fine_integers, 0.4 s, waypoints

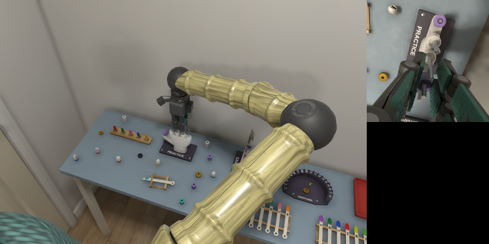R 739 -267 956, 0 0 -100, 97 -26 0, 18. Base. Camera -42 -338 1824, 67 5 -74, 8 -100 0
73854,-26696,95552,24949,19076,41,1805,0,0,0

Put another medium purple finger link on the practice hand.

73854,-26696,93552,24843,19163,7,1235,0,0,-1
